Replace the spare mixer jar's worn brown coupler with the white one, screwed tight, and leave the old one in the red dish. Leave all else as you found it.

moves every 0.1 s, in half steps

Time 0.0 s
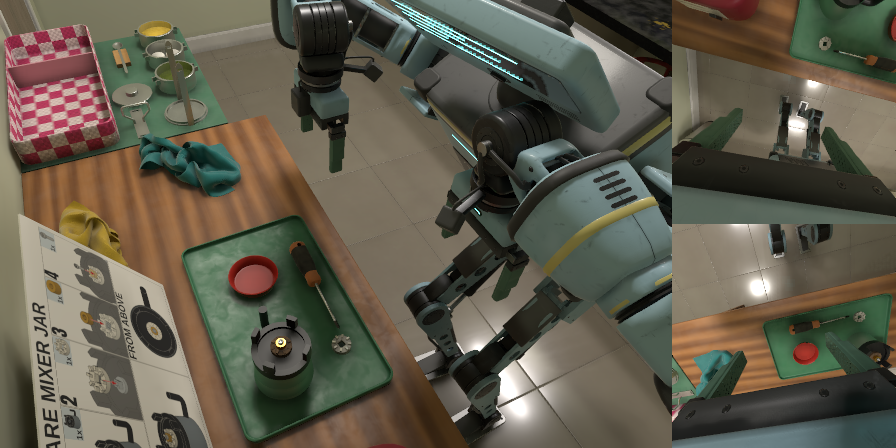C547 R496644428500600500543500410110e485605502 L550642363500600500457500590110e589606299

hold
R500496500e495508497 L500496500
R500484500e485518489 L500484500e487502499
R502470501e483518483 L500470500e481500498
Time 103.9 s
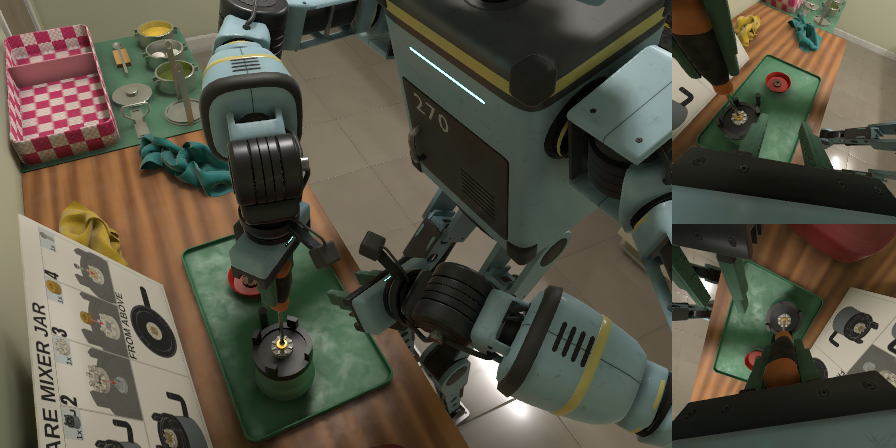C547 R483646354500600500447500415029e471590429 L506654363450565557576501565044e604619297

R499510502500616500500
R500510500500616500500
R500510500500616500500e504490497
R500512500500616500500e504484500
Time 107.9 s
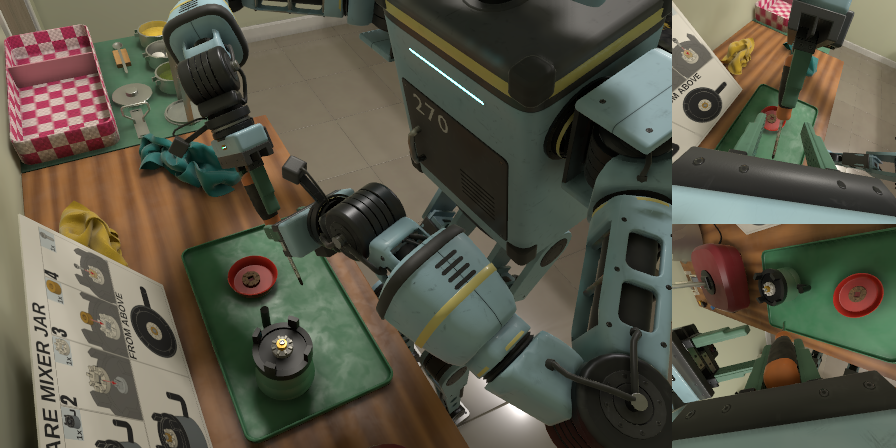C547 R477647393539579452450561561029e447601495 L484645385451564559577500564050e568622302

L502500501500502500500
hold
hold
L496506505
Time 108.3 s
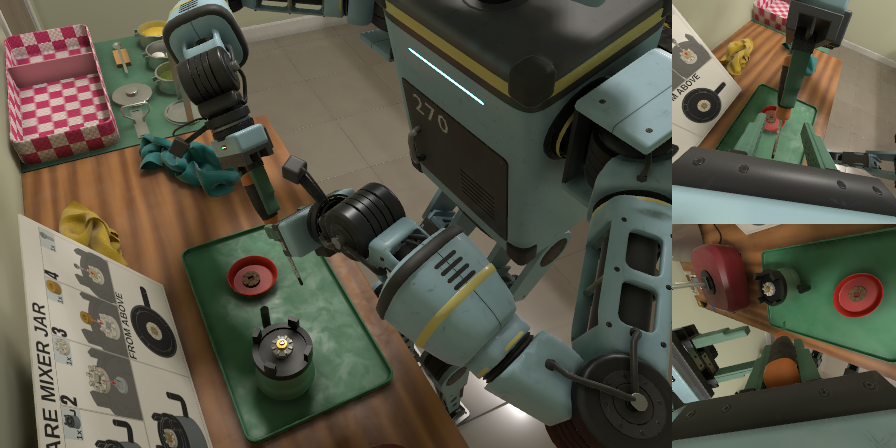C547 R477647393539579452450561561029e447601495 L484645385452564559577500563050e568622302

L491512509
L486520516500498500500
L481526522
L479528526501498498500
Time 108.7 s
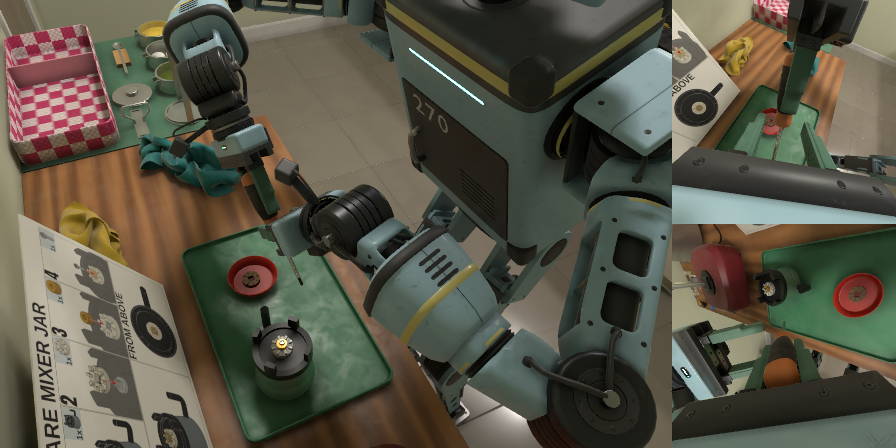C547 R477647393539579453450561561029e447601495 L480649389451564559577500564050e565624304

L480528524
L485522517
L490514511
L495506506
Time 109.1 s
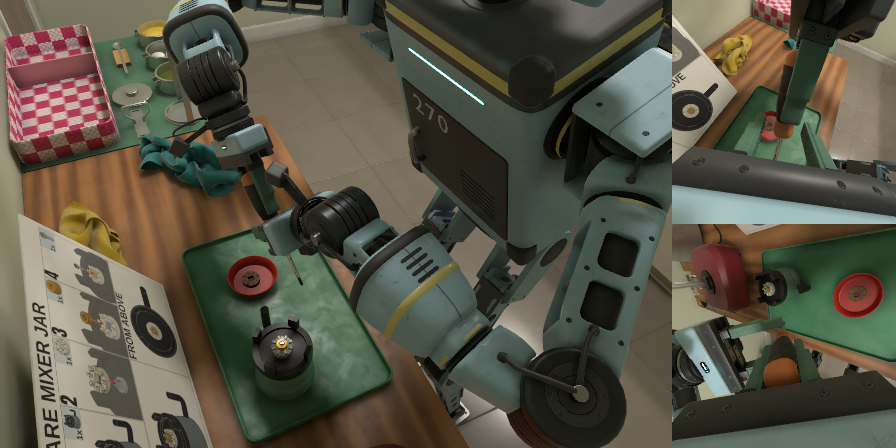C547 R477647393539579453450561561029e447601495 L477653393451564559577499564050e560627307

hold
hold
hold
L501500498501498498460
L500500500501498498460
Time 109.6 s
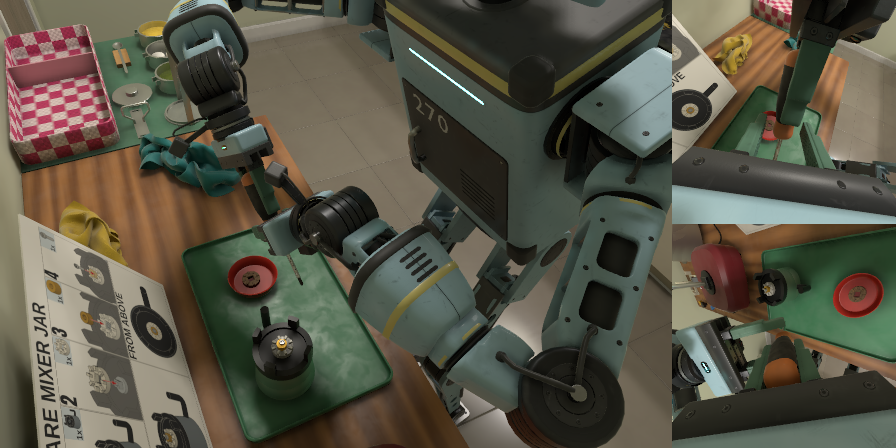C547 R477647393539579453450561561029e447601495 L477653393451565559576498565040e560628307

L500500500500500500460
L500500500500500500467
hold
hold
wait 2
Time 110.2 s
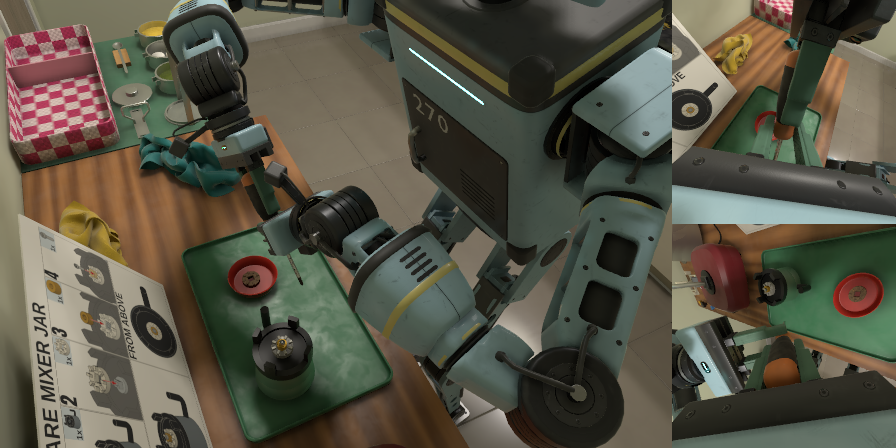C547 R477647393539579453450561561029e447601495 L477653393451565559576498565026e560628307

R500500500499500502531
hold
R500500500500500500500
L500500500
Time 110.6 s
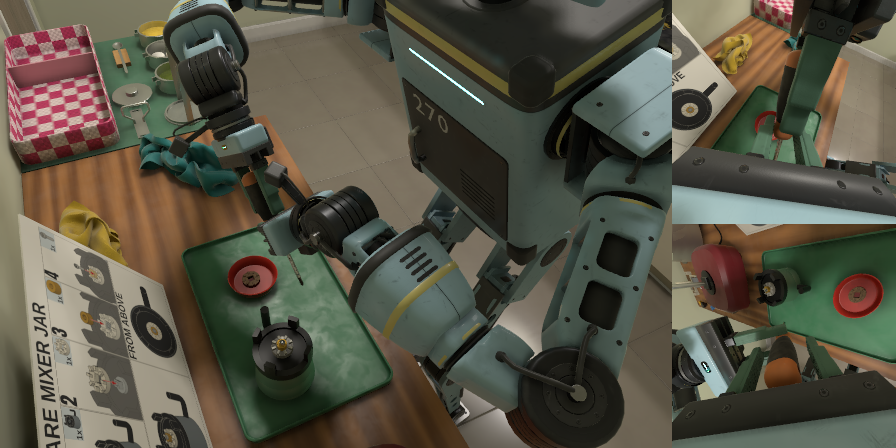C547 R477647393538579452450561561060e447601495 L477653393451565559576498565026e560628307

hold
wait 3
R498496504
R494486508
R485470517
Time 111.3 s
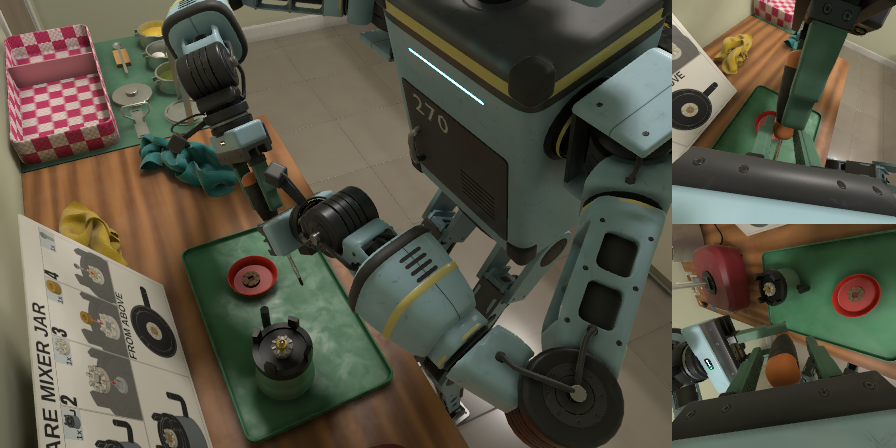C547 R476645394539579452450561561060e447600496 L477653393451565559576498565026e560628307

R478456527
R472446536
R470444541
R467450551e513480548 L504508502496502498500
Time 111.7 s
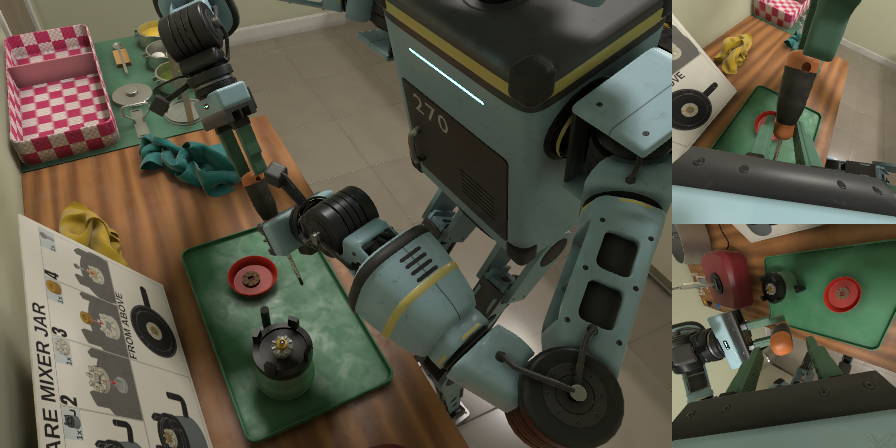C547 R470634403538579452450561561060e449597504 L477653393451565559576498565026e560628307

R467464566e518486561 L509520504488504492500
R467476580 L516540512476508484500
R466486590 L525564518463512476500
R465490594 L533578520454516472500e430474536
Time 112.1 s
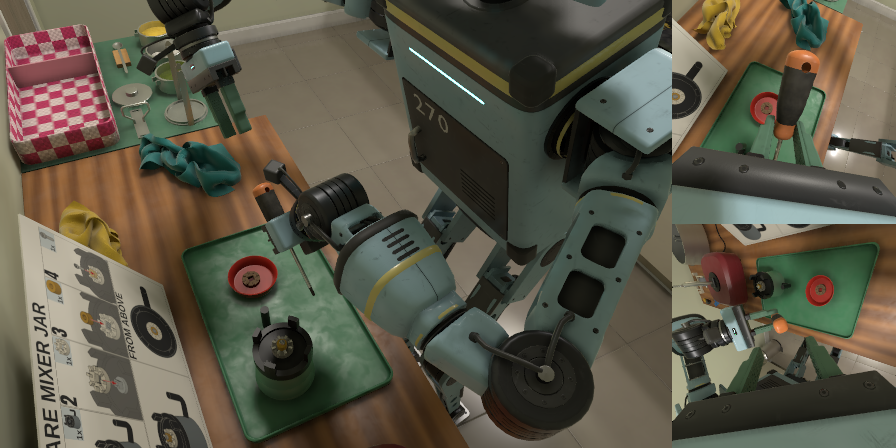C547 R463629421538579452450561561060e454596519 L482664396465582546581501559026e553626310

R466494590 L537584520449518467500
R474494574 L538584518448516465500
R482496551 L538582518450516465500
R489498528 L533578515455514472500
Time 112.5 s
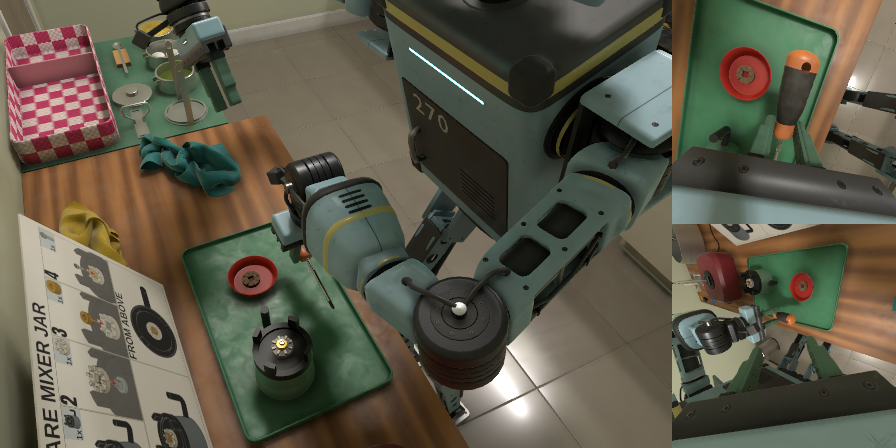C547 R458628435538579452450561561060e461598532 L490683400492599513588501547026e536622323

L524570511466512479500
R500500500 L514556507480508486500
L507538503
L502522501498500499500
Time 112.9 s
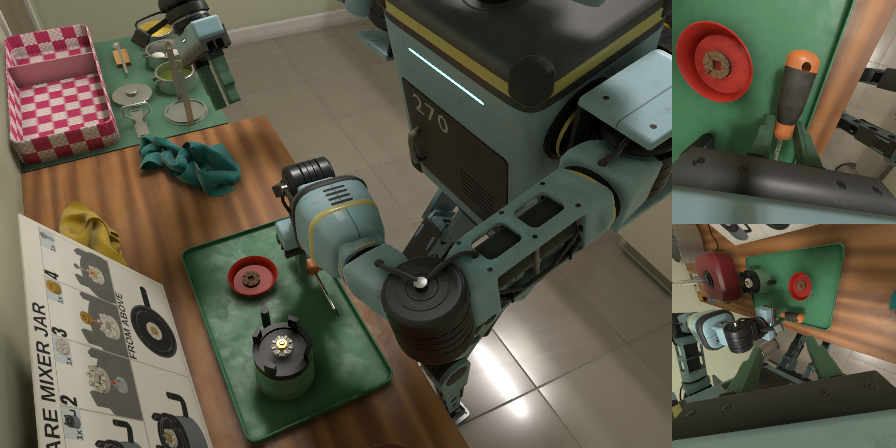C547 R457628435538579452450561561060e461598533 L493694401500600500590500543026e529626333

hold
L500500500
hold
hold
L500506500
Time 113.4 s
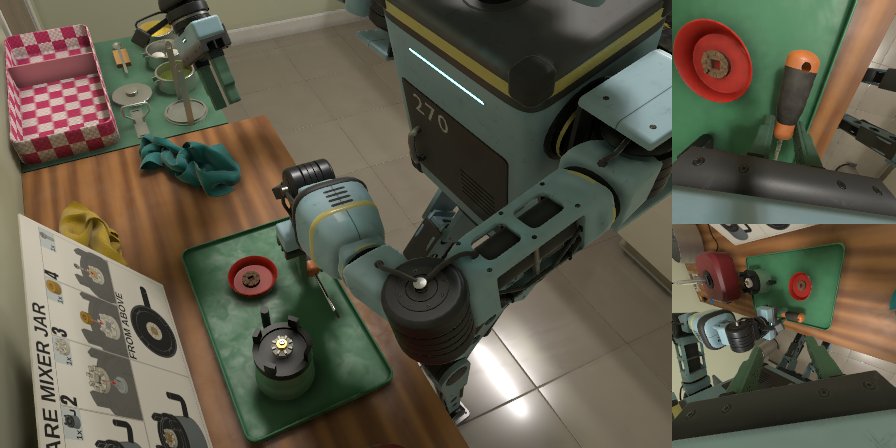C547 R457628435538579452450561561060e461598533 L493695401500600500590500543026e529626333

L500516500e499502502
L500526500
L500530500
L500528500
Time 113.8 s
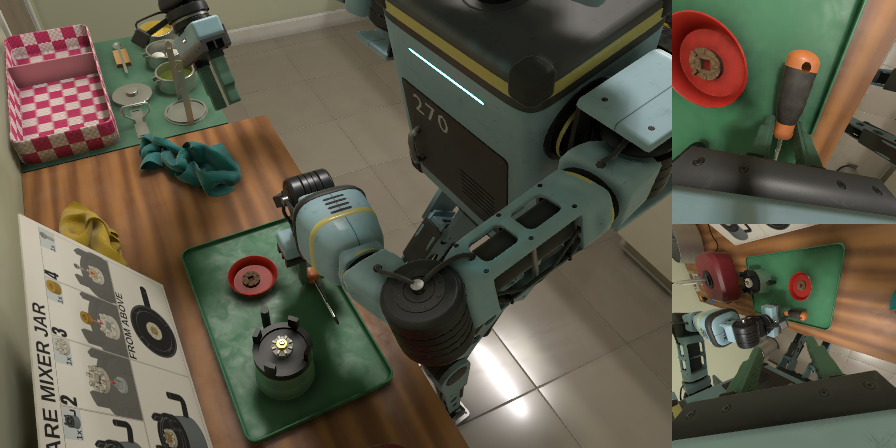C547 R457628435538579452450561561060e461598533 L493700401500600500590500543026e530628334

L500522500
L500516500
L500510500
hold
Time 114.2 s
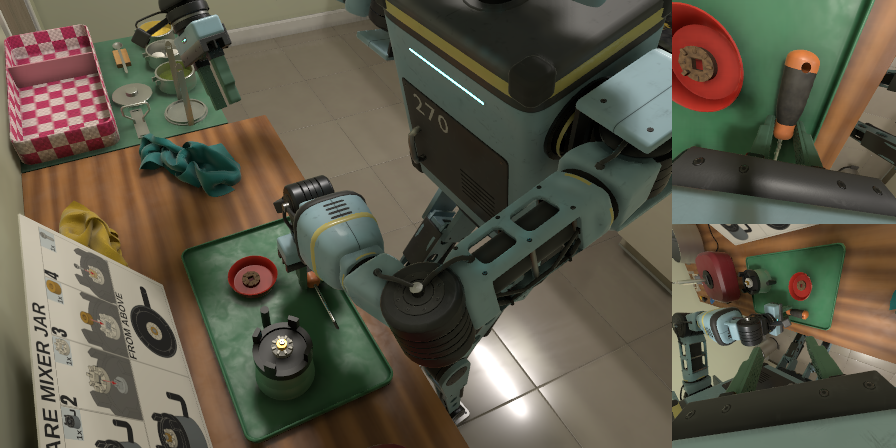C547 R458628435538579452450561561060e461598533 L493703401500600500590500543026e530630335

hold
L500502500500500500514
hold
hold
hold
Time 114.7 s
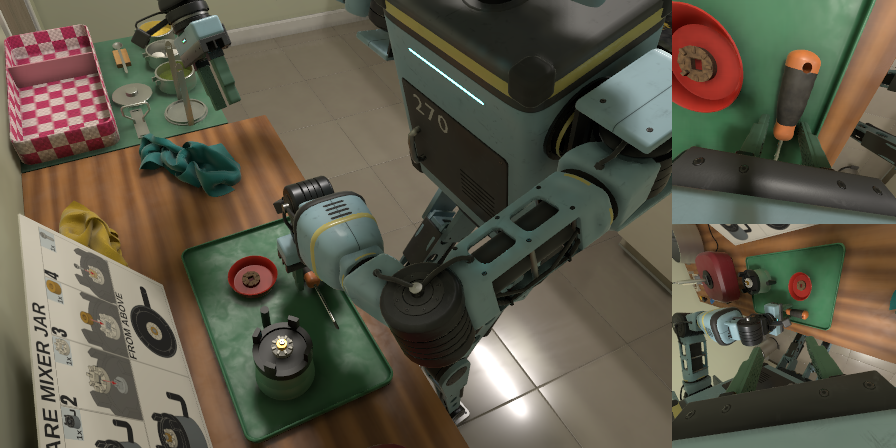C547 R457628435538579452450561561060e461598533 L493704401500600500590500543040e530630335

hold
hold
L500496500
L500486500
L500468500
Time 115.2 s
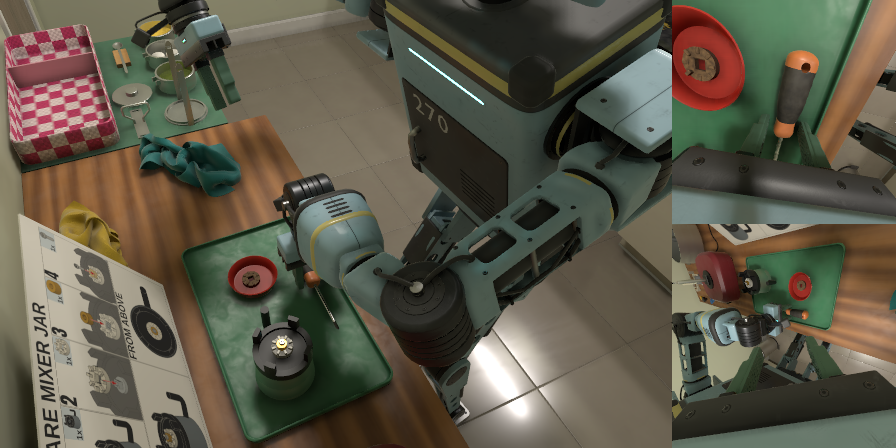C547 R457628435538579452450561561060e461598533 L493702401500600500590500543040e530630334

L501450498
L503434495
L505420489e501452478
L508414484e505446476
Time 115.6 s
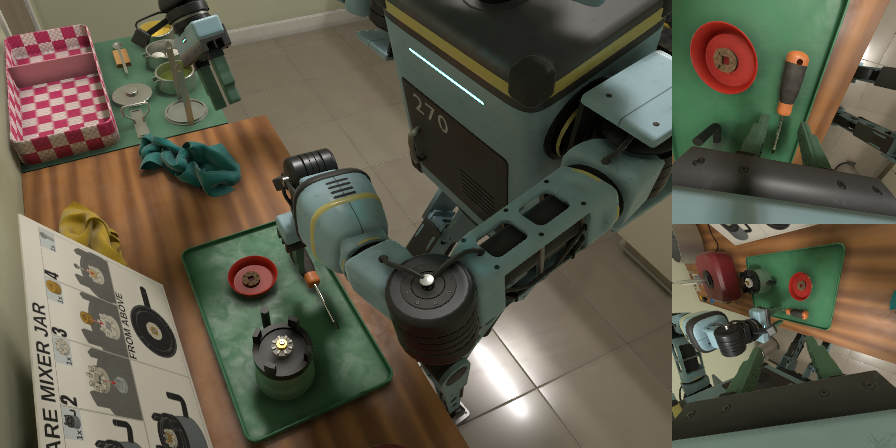C547 R457628435538579452450561561060e461598533 L494686399500600500590500543040e530622331

L511412481e508448473
L511424481
L507446486
L503468493
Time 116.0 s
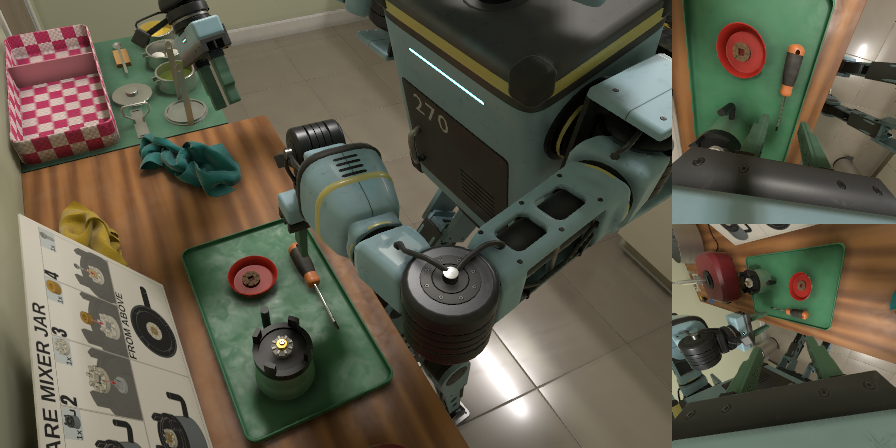C547 R458628435538579452450561561060e461598533 L495671395500600500590500543040e531613326

hold
L500498500
hold
hold
